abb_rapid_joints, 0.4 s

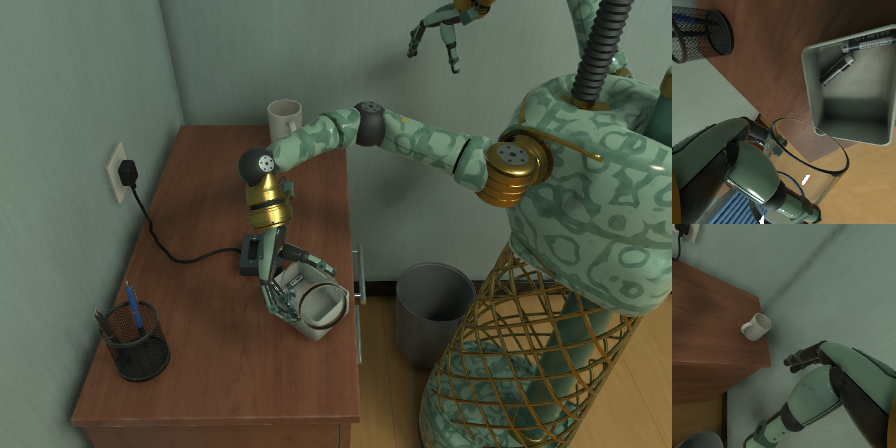R joints 149 5 86 88 112 89 -98, 326 41 289, 0 0 -100, 100 0 0, 81, tips 13 -10 103, 18 89 104, 3 90 105. L joints 98 13 -93 76 -134 77 145, 187 497 121, -81 -28 -51, -10 -79 60, 71, tips 12 4 105, 18 -82 107, 3 -77 105. Torso joints 578. Camera -199 848 729, 51 -54 -67, -72 -70 1
T_ROB_R: MoveAbsJ [149.2,4.9,86.4,88.2,112.1,89.1,-97.5], vmax, fine, tool0;
T_ROB_R: g_MoveTo 80.6;
T_ROB_R: Set_thumb [12.6,-10.3,103.3];
T_ROB_R: Set_index [17.8,89.0,104.3];
T_ROB_R: Set_middle [3.4,89.6,105.3];
T_ROB_L: MoveAbsJ [98.1,13.5,-92.7,76.1,-134.2,77.2,144.6], vmax, fine, tool0;
T_ROB_L: g_MoveTo 70.8;
T_ROB_L: Set_thumb [12.3,3.9,104.5];
T_ROB_L: Set_index [17.5,-81.6,106.5];
T_ROB_L: Set_middle [3.1,-77.5,105.5];
Set_torso [578.0];

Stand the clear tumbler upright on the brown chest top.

T_ROB_R: MoveAbsJ [149.2,5.0,86.4,88.2,112.0,89.1,-97.6], vmax, fine, tool0;
T_ROB_L: MoveAbsJ [110.6,20.1,-92.8,78.6,-129.6,77.4,134.7], vmax, fine, tool0;
T_ROB_L: g_MoveTo 56.2;
T_ROB_L: Set_thumb [13.8,-35.0,102.6];
T_ROB_L: Set_index [16.7,-63.3,108.5];
T_ROB_L: Set_middle [2.9,-66.0,103.8];
